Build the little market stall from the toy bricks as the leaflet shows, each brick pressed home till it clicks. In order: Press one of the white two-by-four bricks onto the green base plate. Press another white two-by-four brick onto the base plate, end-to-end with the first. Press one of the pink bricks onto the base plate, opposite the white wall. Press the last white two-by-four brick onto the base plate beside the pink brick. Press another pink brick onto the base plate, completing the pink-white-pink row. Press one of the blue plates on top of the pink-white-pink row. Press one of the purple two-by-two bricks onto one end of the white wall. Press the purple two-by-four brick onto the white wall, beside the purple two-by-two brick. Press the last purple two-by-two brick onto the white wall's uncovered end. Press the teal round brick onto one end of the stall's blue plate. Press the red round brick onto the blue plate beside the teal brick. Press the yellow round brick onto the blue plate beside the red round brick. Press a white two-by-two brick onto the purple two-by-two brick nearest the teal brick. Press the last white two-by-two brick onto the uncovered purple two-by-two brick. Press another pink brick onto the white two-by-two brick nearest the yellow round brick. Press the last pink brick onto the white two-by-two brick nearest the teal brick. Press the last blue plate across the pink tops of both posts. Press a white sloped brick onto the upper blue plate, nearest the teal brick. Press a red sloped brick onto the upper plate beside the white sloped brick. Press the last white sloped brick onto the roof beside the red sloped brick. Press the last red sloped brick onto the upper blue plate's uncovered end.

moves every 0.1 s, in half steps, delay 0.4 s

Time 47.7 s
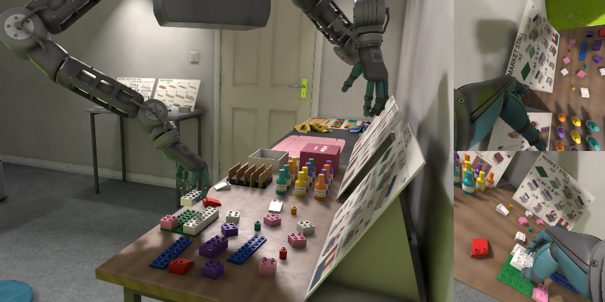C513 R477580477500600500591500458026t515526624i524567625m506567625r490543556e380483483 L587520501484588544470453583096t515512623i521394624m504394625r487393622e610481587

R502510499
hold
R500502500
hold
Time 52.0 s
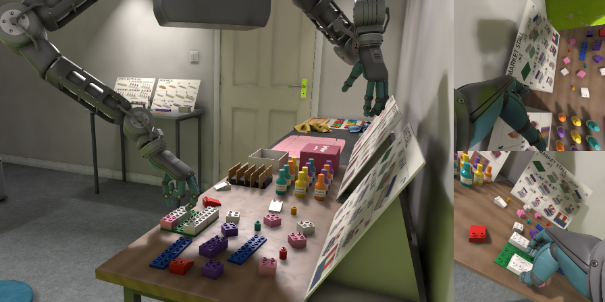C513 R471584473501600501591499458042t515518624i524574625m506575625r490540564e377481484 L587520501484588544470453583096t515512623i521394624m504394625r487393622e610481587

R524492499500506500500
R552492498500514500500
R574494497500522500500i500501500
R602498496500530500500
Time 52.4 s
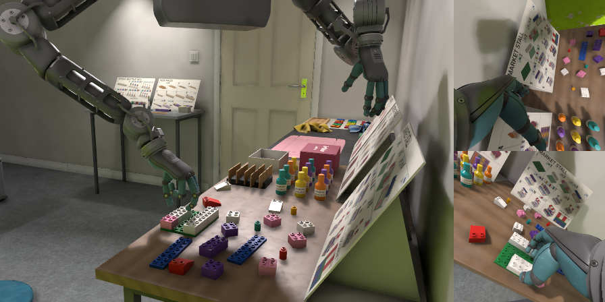C513 R472584473501600501591499458048t515516624i524578626m506578625r490540566e377480483 L587520501484588544470453583096t515512623i521394624m504394625r487393622e610481587

R622500496498534501500e590580518
R634498496498536501500
R635498493498538501500
R624498496500536500500
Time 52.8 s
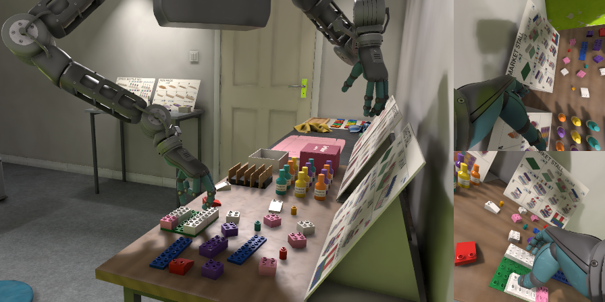C513 R483583473501600501585499447057t515511624i524583625m506583625r490540566e382486484 L587520501484588544470453583096t515512623i521394624m504394625r487393622e610481587

R613500498500532500500e618548530
R592502497500526500500e603532521
R570506496498520501500e582520517
R542512498498514501500
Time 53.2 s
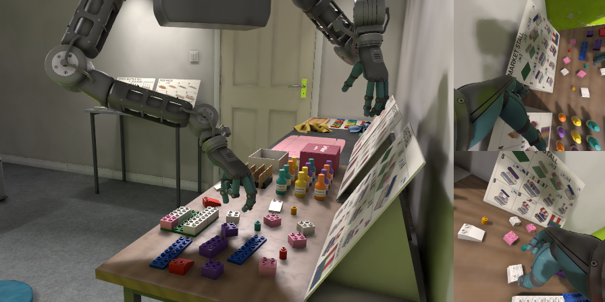C513 R510583472501600501568500427057t515511624i524583625m506583625r490540566e403503489 L587520501484588544470453583096t515512623i521394624m504394625r487393622e610481587

R523516500
R507514499
R502510499
hold
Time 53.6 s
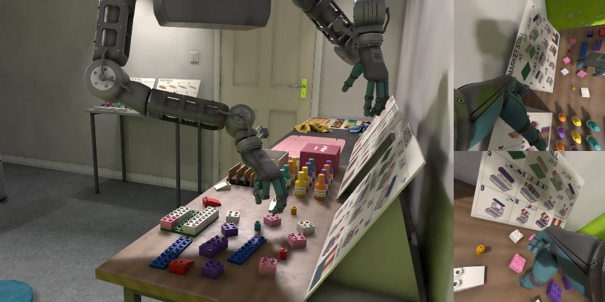C513 R528584471500600500555500416057t515511624i524583625m506583625r490540566e425510494 L587520501484588544470453583096t515512623i521394624m504394625r487393622e610481587

hold
hold
hold
hold
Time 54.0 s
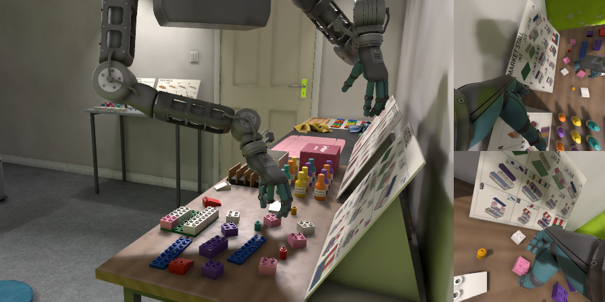C513 R530586471500600500553500415057t515511624i524583625m506583625r490540566e429511496 L587520501484588544470453583096t515512623i521394624m504394625r487393622e610481587

R498516501t500512500i500488500m500488500
R500530503
R500530503t500512500i500488500m500488500
R501520502t500510500i500488500m500488500
Rt500510500i500495500m500495500
Rt500500499i499500500m501500500
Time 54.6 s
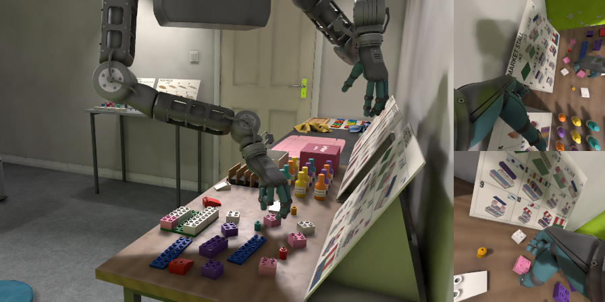C513 R530589471500600500553500415045t515516625i524577625m506576625r490540566e429511496 L587520501484588544470453583096t515512623i521394624m504394625r487393622e610481587

Rt502513496i499495498m500496497r500500499
Rt503526491i498488496m500488495r500500497
R500494500t504534487i498483494m499484493
R500482500t504532488r500500497
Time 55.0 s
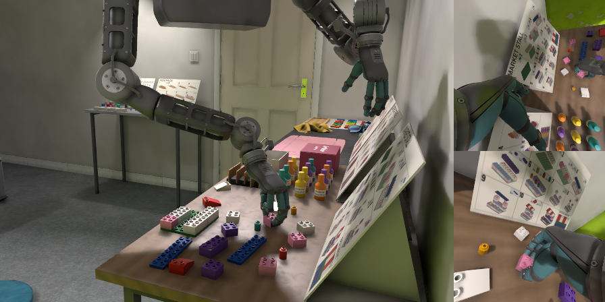C513 R530592471500600500553500415028t515524625i524567626m506567626r490540566e431512497 L587520501484588544470453583096t515512623i521394624m504394625r487393622e610481587

R496460501t504533487i498482494m499483493r500500497
R482446504500496500500e466494486
R449452512500484500500r500500497
R413468522500472500500
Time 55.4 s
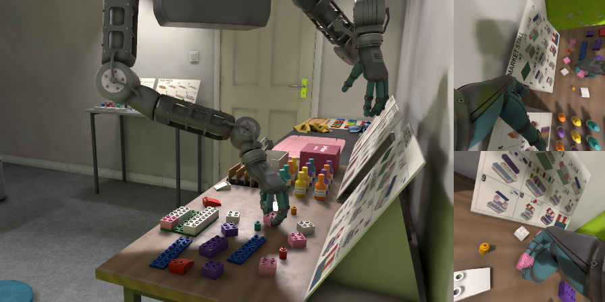C513 R530591471500600500553500415026t515526624i524567625m506567625r490540563e431512497 L587520501484588544470453583096t515512623i521394624m504394625r487393622e610481587

R387486531501466502500r500501497
R379496534500462500500e375446474
R378502532500460500500
R378502532500460500500r500501499
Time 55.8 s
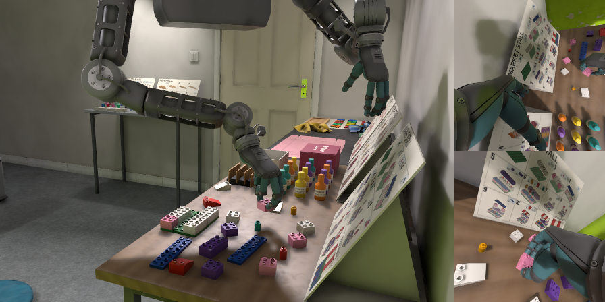C513 R523582473500600500559500419026t515526624i524567625m507567625r490540559e423510494 L588520501484588544470453583096t515512623i521394624m504394625r487393622e610481587

R384502533500464500500
R395506532500468500500
R420516522500474500500
R446528515501482502500
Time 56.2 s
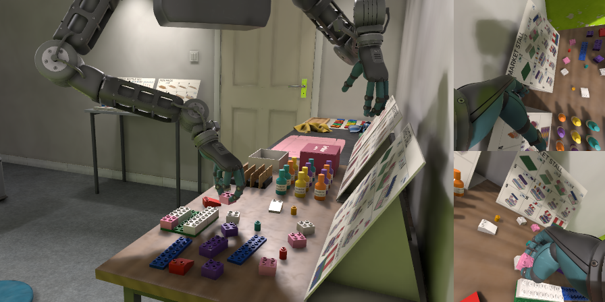C513 R498580480500600500579500438026t515526624i524567625m507567625r490541557e397500490 L587520501484588544470453583096t515512623i521394624m504394625r487393622e610481587

R472530507501490502500
R491526502
R500518500
R502510499
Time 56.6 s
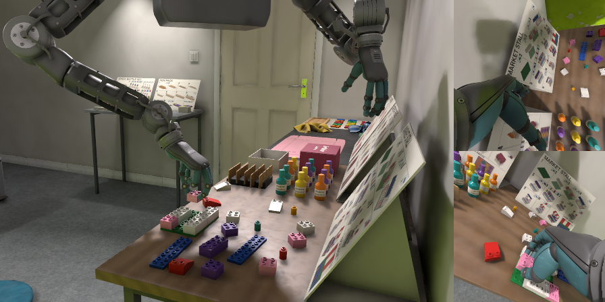C513 R479582485500600500590499456026t515526624i524567625m507567625r490542556e381487488 L587520501484588544470453583096t515512623i521394624m504394625r487393622e610481587

hold
hold
R500500500
hold
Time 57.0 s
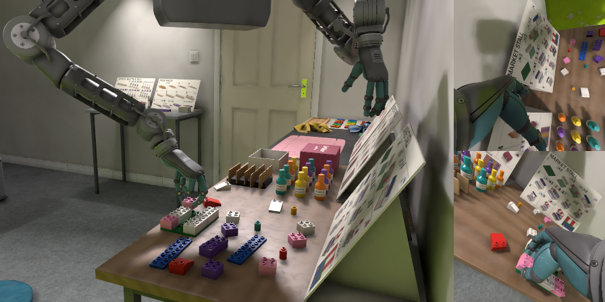C513 R477587486500600500591500459026t515526624i524567625m507567625r490542556e380486489 L587520501484588544470453583096t515512623i521394624m504394625r487393622e610481587

hold
R499504493
R499506488502498499500
R499508488
R498510494
R498508501
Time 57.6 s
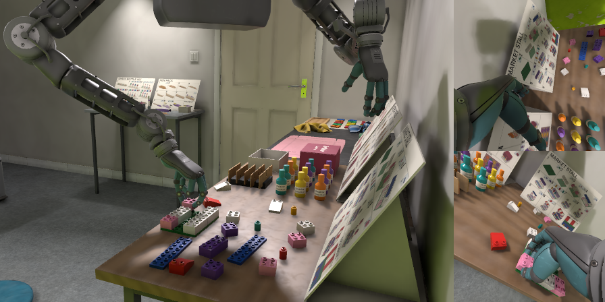C513 R476587486500600500591500459026t515526624i524567625m507567625r490542556e380487489 L587520501484588544470453583096t515512623i521394624m504394625r487393622e610481587

hold
hold
R501502502
hold
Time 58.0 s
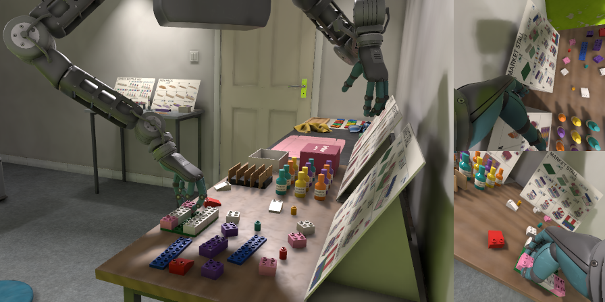C513 R476589484500600501592500460026t515526624i524567625m507567625r490542556e381487488 L587520501484588544470453583096t515512623i521394624m504394625r487393622e610481587

hold
R500510503
R498518504e506506501
R498522504
R497524505
R495524507500500500500
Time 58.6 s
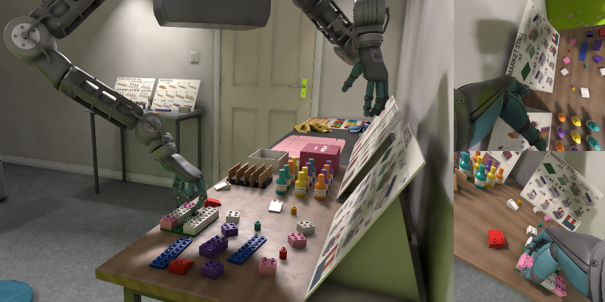C513 R476589484500600501592500460026t515526624i524567625m507567625r490542556e381487488 L587520501484588544470453583096t515512623i521394624m504394625r487393622e610481587

R497520505
R495512504
R498504501
R498504501
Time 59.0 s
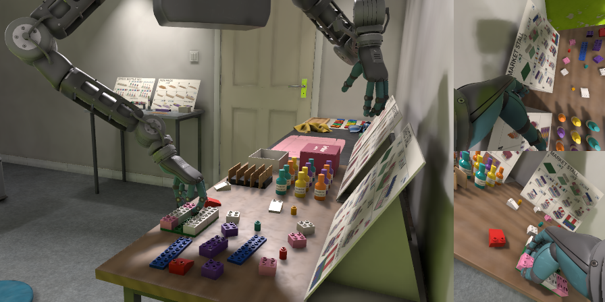C513 R476591484501600501592499460026t515526624i524566625m507566624r490542556e382488488 L587520501484588544470453583096t515512623i521394624m504394625r487393622e610481587

hold
hold
R498502501t502518495i499492498m499492498
R500500500t499500500i500499500m500499500
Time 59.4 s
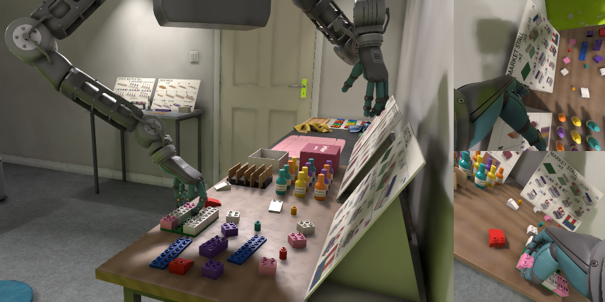C513 R476591484501600500592499460026t515526624i524566625m506566624r490542556e381488488 L587520501484588544470453583096t515512623i521394624m504394625r487393622e610481587

R500498500t500498500i500502500m500502500
R500494500t500496500i500504500m500504500
R500486500t500494500i500507500m500507500r500499502
R500478500i500507501m500507501r500499505
R500476500t500498500i500503500m500504501r500499505
R500478500r500499506
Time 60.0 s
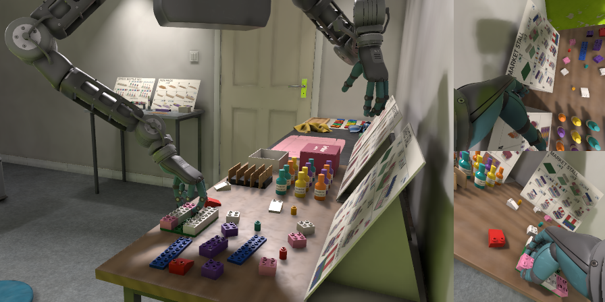C513 R476590484501600501591499460029t515523624i524567625m506567624r490542556e381487488 L587520501484588544470453583096t515512623i521394624m504394625r487393622e610481587

R501484502r500499505
R500494500
Rt500501500i500501500
hold
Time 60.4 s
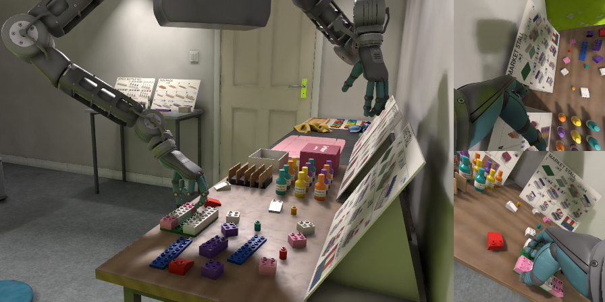C513 R476587484501600501591500460042t515518624i524574625m506575625r490541561e380485487 L587520501484588544470453583096t515512623i521394624m504394625r487393622e610481587

hold
Rt500497501i499505502m500496498
Rt500487502i497515503m499483487
Rt500477500i495524500m499471468
Rt501475498i495524497m500476459
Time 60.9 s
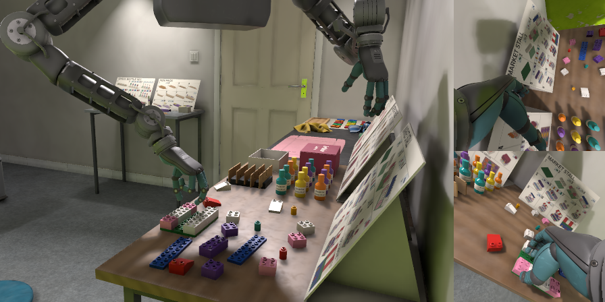C513 R476585484501600501592499460041t515519624i524574625m506575625r490540566e379485487 L587520501484588544470453583096t515512623i521394624m504394625r487393622e610481587

Rt501481497i494516496m501488466
Rm501498485
Rt500496499m500499494
Rm500500496
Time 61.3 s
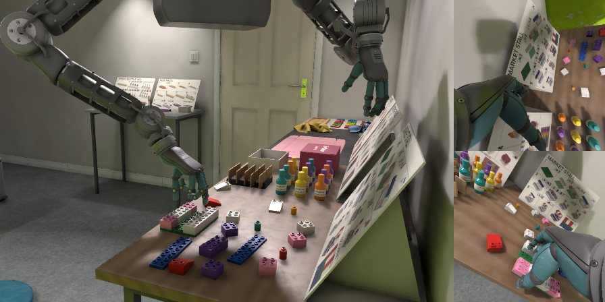C513 R476585484501600501591499460055t515502626i520595627m505550602r490540566e379485487 L587520501484588544470453583096t515512623i521394624m504394625r487393622e610481587

R502500499t500510502i500495502
R505494493t500516500i500488502
R513490484t500515498
R527492466500502500500t500511494i500488496
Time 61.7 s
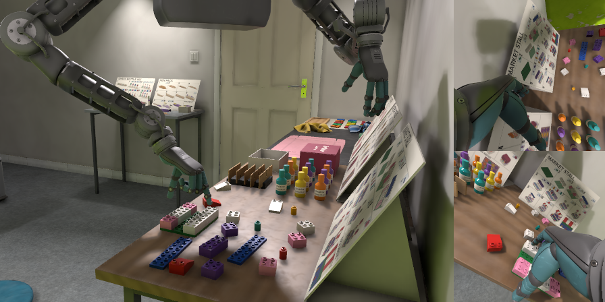C513 R476585484501600501591499460072t515488623i515606624m506543577r490540566e379485487 L587520501484588544470453583096t515512623i521394624m504394625r487393622e610481587

R543496448500504500500t500511487i500490491
R560498427500504500500t500510485i500487482e548518454
R570498414500506500500t500505491i501489486e559518446
R575498405500506500500t500505494i500497492
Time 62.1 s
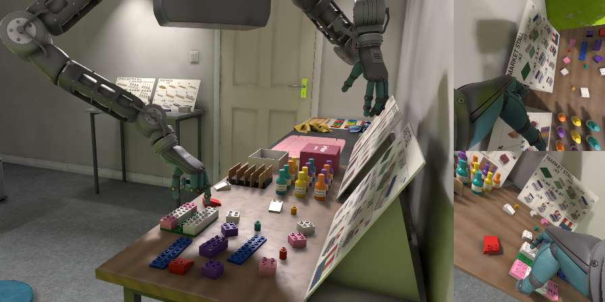C513 R478583482501600501591499460050t516504623i515594626m506544574r490540566e380485486 L587520501484588544470453583096t515512623i521394624m504394625r487393622e610481587

R577498407500506500500t500501500i500501500
R575498408500506500500t500505498i500496498m500500499r500500499
R575500408498506501500t500501499i500497499m500500501r500500501
R570506414498506501500t501506498i501495499m500500499r500500499
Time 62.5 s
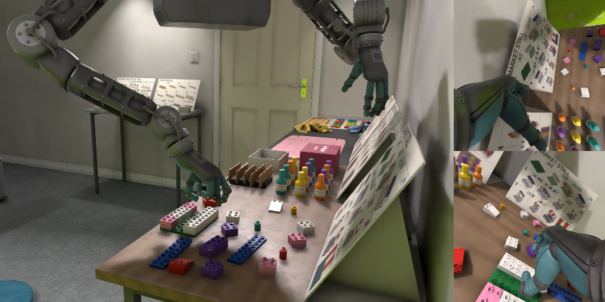C513 R491583466501600501590499456031t516515609i516577608m506544574r490540566e389488478 L587520501484588544470453583096t515512623i521394624m504394625r487393622e610481587

R563514425t500499500i500500501m500500501r500500501e576504463
R542530449500502500500t500499500
R522540470500502500500
R507540492i500501500
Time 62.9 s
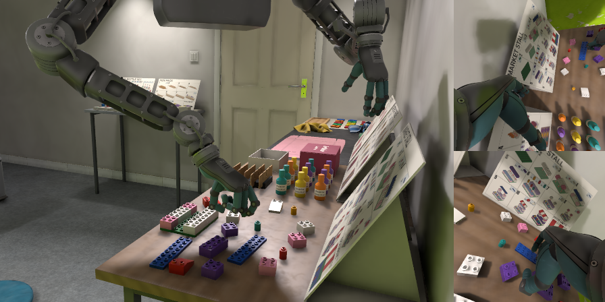C513 R506584447500600500588500452026t516519607i516575607m506544574r490540566e404491468 L587520501484588544470453583096t515512623i521394624m504394625r487393622e610481587

R502528499
R500518500
R500510500
hold
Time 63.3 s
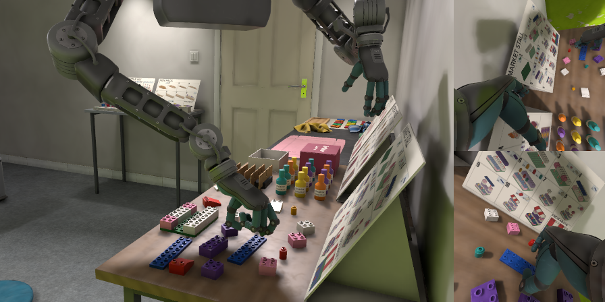C513 R514590438500600501587500451026t516519606i516575608m506544575r490540566e417492463 L587520501484588544470453583096t515512623i521394624m504394625r487393622e610481587

R500500500
hold
hold
hold
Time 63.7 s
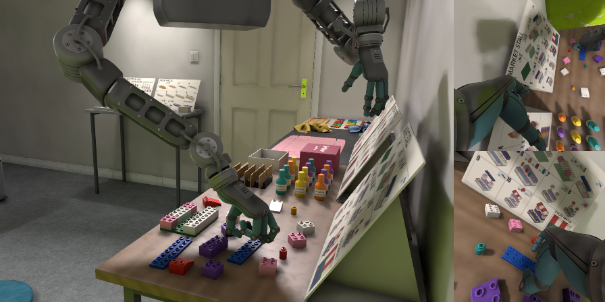C513 R514593438500600501587500451026t516518606i516575608m506544575r490540566e419494464 L587520501484588544470453583096t515512623i521394624m504394625r487393622e610481587

R497512500
R494522499498502501500
R496526501
R498522501
R499516498
R499512498
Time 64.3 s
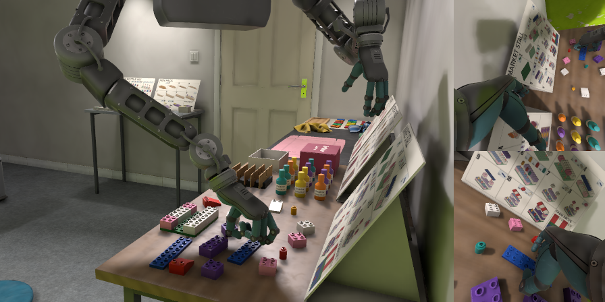C513 R513595438500600500587500450026t516518606i516575608m506544575r490540566e419495465 L587520501484588544470453583096t515512623i521394624m504394625r487393622e610481587

hold
R498508501500500500500
hold
hold
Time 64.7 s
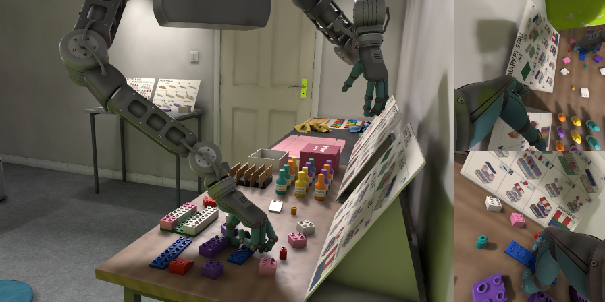C513 R513598438500600500587500450026t516518606i517575607m506544575r490540566e421496467 L587520501484588544470453583096t515512623i521394624m504394625r487393622e610481587

R498504501t501512500i501489501
R498502501t501507499i501494499m500500498r500500499
Rt501513496i502487495m500500497r500500497
Rt502517493i503485492m500500497
Rt502516494m500500497r500500497
R500498500t502517494i503484493m500500497r500500497
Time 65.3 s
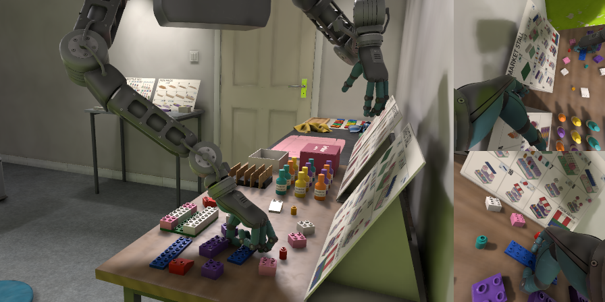C513 R513598438500600500587500450018t516524606i517570608m506544575r490540566e421497467 L587520501484588544470453583096t515512623i521394624m504394625r487393622e610481587

R500492500t501517493i502483493m500500497
R500482500m500500497r500500497
R498464501t501517492i503483492m500500497r500501497
R491448507
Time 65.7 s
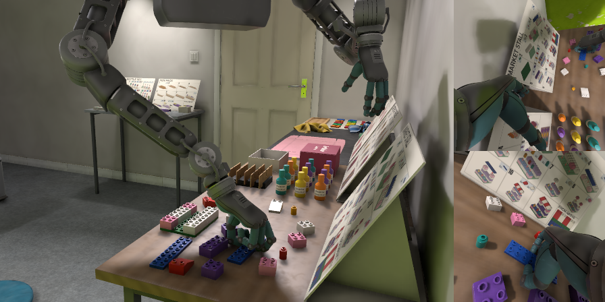C513 R513599438500600500587500450015t517526606i518569606m506544571r490540563e421497467 L587520501484588544470453583096t515512623i521394624m504394625r487393622e610481587

R467450529500498500500m500500497r500501498
R441462554500496500500e422478511
R419482574500494500500m500500497r500501498
R411496581500492500500
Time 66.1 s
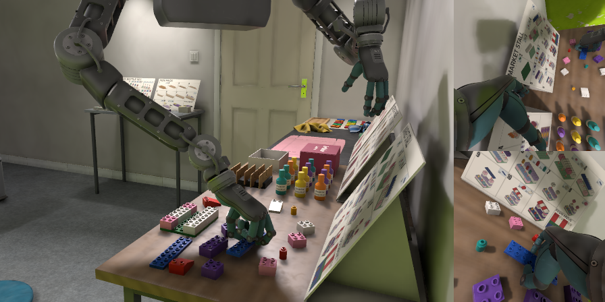C513 R513593438500600500587500450015t517526607i517568607m506544567r490541559e419495466 L587520501484588544470453583096t515512623i521394624m504394625r487393622e610481587

R409502582500492500500
R411502581500494500500
R415502577500494500500
R423502571500494500500
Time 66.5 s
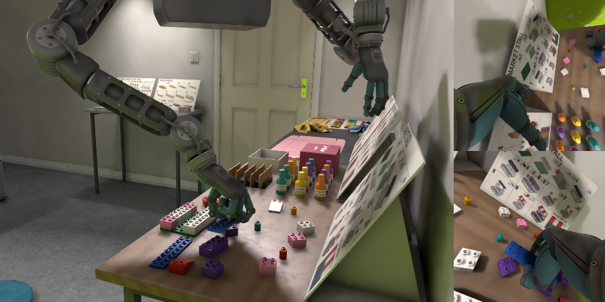C513 R503587447500600499588500452015t517526607i518568607m506544564r490542557e404491468 L587520501484588544470453583096t515512623i521394624m504394625r487393622e610481587

R438502557e454476529
R451504544501496502500e468480520
R468504528e478486515
R479504519e487492513
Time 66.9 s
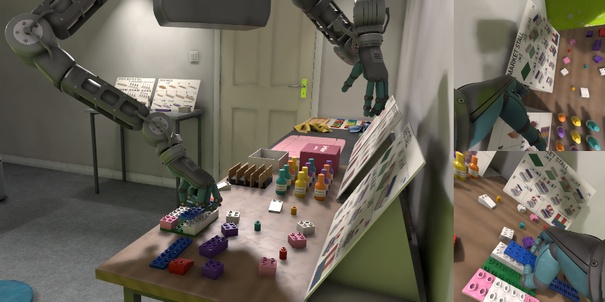C513 R484587464500600499590500456015t517526607i518568607m506544563r490542556e387487478 L587520501484588544470453583096t515512623i521394624m504394625r487393622e610481587

R490504510e493498508
R497504505e498500504
R498504501
hold
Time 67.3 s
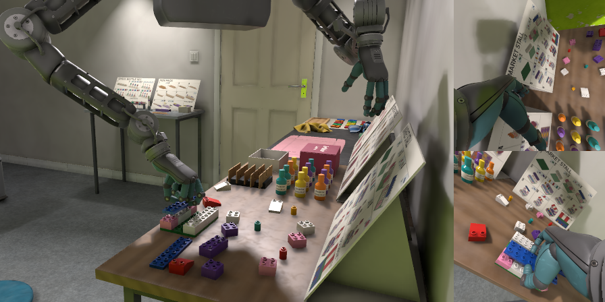C513 R473587474499600499591500459015t517526607i518568607m506544563r490542556e380483484 L587520501484588544470453583096t515512623i521394624m504394625r487393622e610481587

R500500500
hold
hold
hold
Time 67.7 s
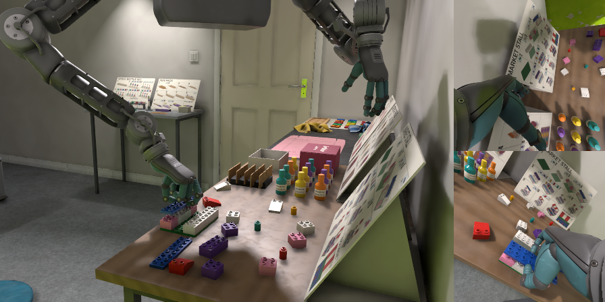C513 R472588475499600499591500459015t517526607i518568607m506544563r490542556e379483485 L587520501484588544470453583096t515512623i521394624m504394625r487393622e610481587

R499508498504498499500
R498516497510498500500
R499516496
R500512500
R500508503
R500504500
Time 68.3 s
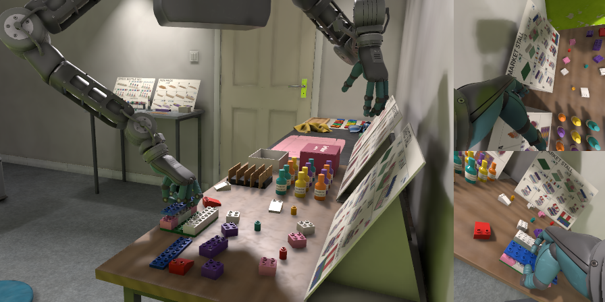C513 R472589475500600502591501460015t517526607i518568607m506544563r490542556e379483484 L587520501484588544470453583096t515512623i521394624m504394625r487393622e610481587

hold
hold
hold
R497502500
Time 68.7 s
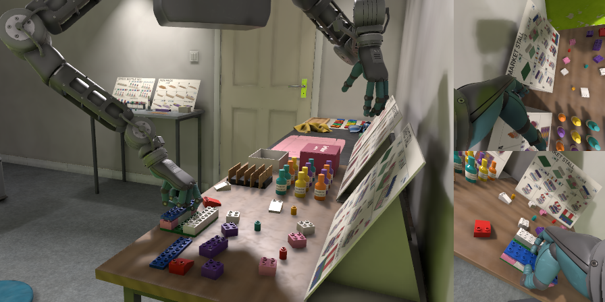C513 R472591475500600504592502460015t517526606i518568607m506544563r490542556e381483483 L587520501484588544470453583096t515512623i521394624m504394625r487393622e610481587

R497502500500502500500
hold
R496504501
hold
R497504500
R498508501
R498512501
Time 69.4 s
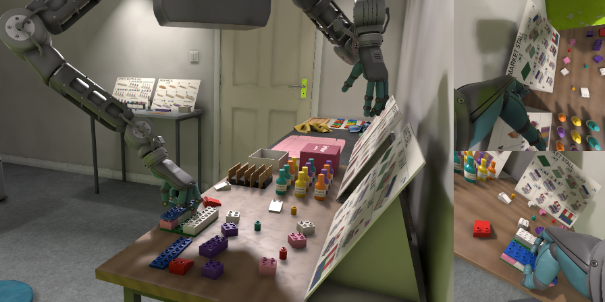C513 R472591475500600504591502459015t517526606i518568607m506544563r490542556e380484483 L587520501484588544470453583096t515512623i521394624m504394625r487393622e610481587

R497512502
hold
R498508501
R498506501
hold
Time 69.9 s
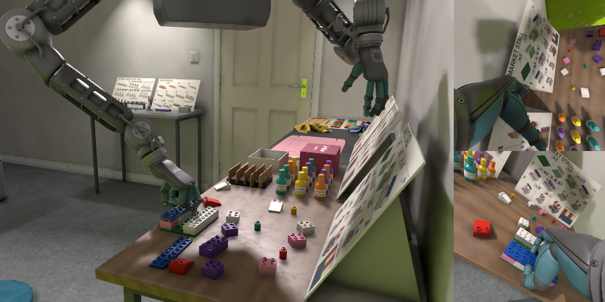C513 R472591475500600504591502459016t517526606i518568607m506544563r490542556e381484484 L587520501484588544470453583096t515512623i521394624m504394625r487393622e610481587

hold
R500504500t500510496i501492497m500501500
R500502500t500500499i500499500m500500499
R500498500t500498500i500502500m500499500
R500492500t500495501i500504500m500499500
R500484500t499494502i499505500
R500476500t499496500m500500503r500499502
R500464500m500500506r500499505
R500454500m500499507r500499505
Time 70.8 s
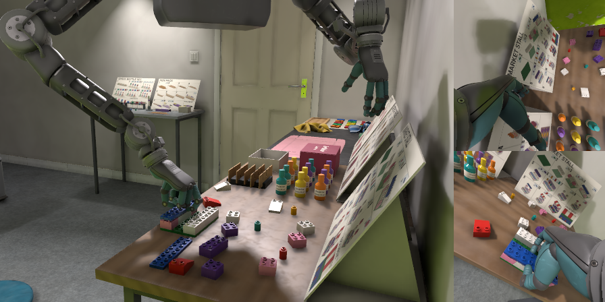C513 R472591475500600504591502459017t517525606i518569607m506544562r490542556e381484483 L587520501484588544470453583096t515512623i521394624m504394625r487393622e610481587

R498466501i500501501m500500506r500499506
R500486500m500501505r500499505
Rm500501504
Rr500500502
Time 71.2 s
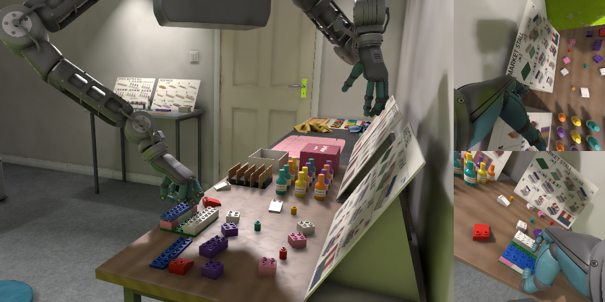C513 R472586475500600504591502459024t516519606i517573607m506543566r490541558e379481482 L587520501484588544470453583096t515512623i521394624m504394625r487393622e610481587

hold
Rt500498504i499504506m500500505
Rt502491513i501513514m499502521
Rt501480517i503524516m499523542
